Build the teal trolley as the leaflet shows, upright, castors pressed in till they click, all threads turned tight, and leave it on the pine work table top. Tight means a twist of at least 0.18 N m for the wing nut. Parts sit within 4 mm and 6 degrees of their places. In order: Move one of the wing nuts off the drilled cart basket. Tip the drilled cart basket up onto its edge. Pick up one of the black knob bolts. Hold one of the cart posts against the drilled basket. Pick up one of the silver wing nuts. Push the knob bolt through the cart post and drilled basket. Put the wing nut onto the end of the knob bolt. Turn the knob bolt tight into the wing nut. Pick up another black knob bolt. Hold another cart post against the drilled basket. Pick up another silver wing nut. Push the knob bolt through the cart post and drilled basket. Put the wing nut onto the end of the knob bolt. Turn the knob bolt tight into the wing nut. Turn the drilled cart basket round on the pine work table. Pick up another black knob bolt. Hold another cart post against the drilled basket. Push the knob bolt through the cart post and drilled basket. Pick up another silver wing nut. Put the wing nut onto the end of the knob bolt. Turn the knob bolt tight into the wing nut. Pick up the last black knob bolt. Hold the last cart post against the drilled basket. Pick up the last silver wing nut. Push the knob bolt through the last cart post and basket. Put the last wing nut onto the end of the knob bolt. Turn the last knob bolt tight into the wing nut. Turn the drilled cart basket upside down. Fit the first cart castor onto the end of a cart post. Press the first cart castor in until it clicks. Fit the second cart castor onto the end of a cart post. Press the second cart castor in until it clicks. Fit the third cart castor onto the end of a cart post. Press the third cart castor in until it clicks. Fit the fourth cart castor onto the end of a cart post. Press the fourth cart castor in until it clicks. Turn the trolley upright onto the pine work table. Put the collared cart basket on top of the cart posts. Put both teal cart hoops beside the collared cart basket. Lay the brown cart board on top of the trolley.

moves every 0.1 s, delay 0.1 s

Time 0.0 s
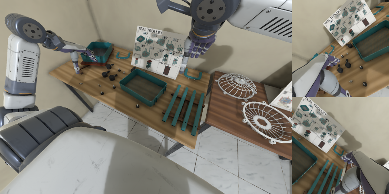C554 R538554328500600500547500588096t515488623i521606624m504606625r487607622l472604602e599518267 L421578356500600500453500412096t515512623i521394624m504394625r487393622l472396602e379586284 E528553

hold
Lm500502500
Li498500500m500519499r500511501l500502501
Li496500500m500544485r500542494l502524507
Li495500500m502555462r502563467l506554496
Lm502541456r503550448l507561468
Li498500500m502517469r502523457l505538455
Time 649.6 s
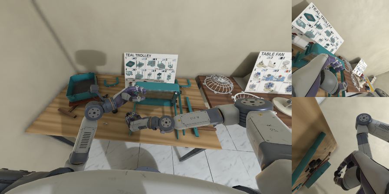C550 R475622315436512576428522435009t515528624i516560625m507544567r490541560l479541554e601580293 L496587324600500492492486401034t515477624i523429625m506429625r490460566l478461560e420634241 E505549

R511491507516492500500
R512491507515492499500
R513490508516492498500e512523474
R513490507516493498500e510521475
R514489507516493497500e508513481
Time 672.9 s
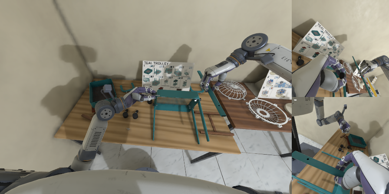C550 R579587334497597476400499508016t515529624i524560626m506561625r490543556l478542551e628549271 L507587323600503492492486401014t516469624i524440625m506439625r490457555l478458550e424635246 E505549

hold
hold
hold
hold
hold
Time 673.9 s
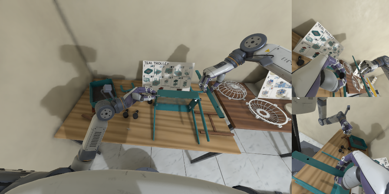C550 R576587332499598481400500503016t515529624i524560626m506561625r490543556l478542551e629549269 L507587323600503492492486401014t516469624i524440625m506439625r490457555l478458550e425635246 E505549

R480500491512488499500t503512497
R481501493512488499500
R482502495512488499500
R484502498512487499500
R486503499511487498500
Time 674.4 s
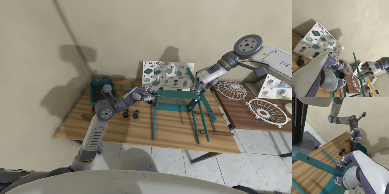C550 R566588329503600504402504481016t515529624i524560626m506561625r490543556l478542551e630550268 L507587323600503492492486401014t516469624i524440625m506439625r490457555l478458550e425635246 E505549

R486503499511487498500
R487503500512486497500
R489502501512486497500
R489502501511486497500
R490502501510486496500
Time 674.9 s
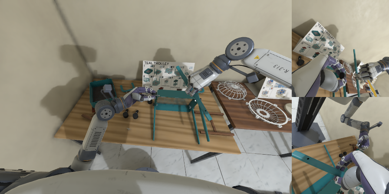C550 R559589330504596527410515459016t515529624i524560626m506561625r490543556l478542551e629550270 L507587323600503492492486401014t516469624i524440625m506439625r490457555l478458550e425635246 E505549

R491502502510486496500
R492502502510486496500 Lt500489497
R492502501510486495500
R493501501509486495500
R494501501509485495500
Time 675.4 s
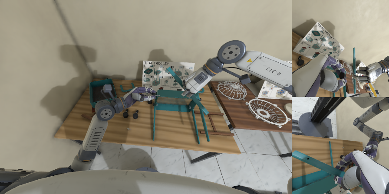C550 R553590332501588548427534440016t515529624i524560626m506561625r490543556l478542551e627550273 L507587323600503492492486401014t515469624i524440625m506439625r490457555l478458550e425635246 E505549

R494501501509485495500e497497504
R494501501509485495500e498497503
R495501501508485495500e497498504
R495500500508485494500e497497504
R495500500508484494500
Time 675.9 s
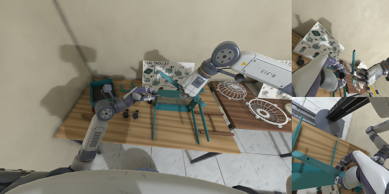C550 R550591333495580560448549430016t515529624i524560626m506561625r490543556l478542551e626549275 L507587323600503492492486401014t515469624i524440625m506439625r490457555l478458550e425635246 E505549

R496500500507484495500
R496500500506485495500
R496500500507485494500
R496500499507484494500
R496500499506484494500
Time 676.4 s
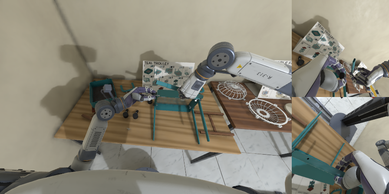C550 R547590333484572567476563426016t515529624i524560626m506561625r490543556l478542551e624548277 L507587323600503492492486401014t515469624i524440625m506439625r490457555l478458550e425635246 E505549

R496500498506484494500
R496500498506484495500
R496500498505484495500
R496500498505484494500
R495501498505483494500
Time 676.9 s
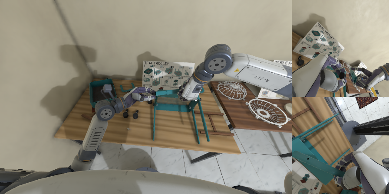C550 R545590333470567568505572431016t515529624i524560626m506561625r490543556l478542551e624548278 L507587323600503492492486401014t515469624i524440625m506439625r490457555l478458550e425635246 E505549

R494502498505483495500
R493503497504484495500e499497502
R493503497505483495500
R491505497505483495500
R490507497504483496500
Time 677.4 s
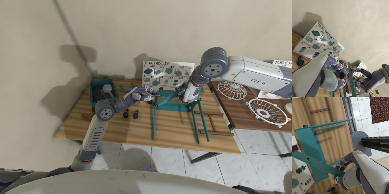C550 R541592331456565562533576444016t515529624i524560626m506561625r490543556l478542551e623547279 L507587323600503492492486401014t515469624i524440625m506439625r490457555l478458550e425635246 E505549

R489508497504483496500
R487510497505483497500
R484514498505484497500
R480518499505484498500
R475524500506484499500
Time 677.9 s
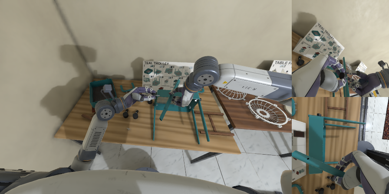C550 R532598329441563550554577467016t515529624i524560626m506561625r490543556l478542551e619551283 L507587323600503492492486401014t515469624i524440625m506439625r490457555l478458550e425635246 E505549

R472529501506484499500
R468534502507486500500e484518516
R466536504508488501500e480519517
R466538504508490502500
R470537504507493502500
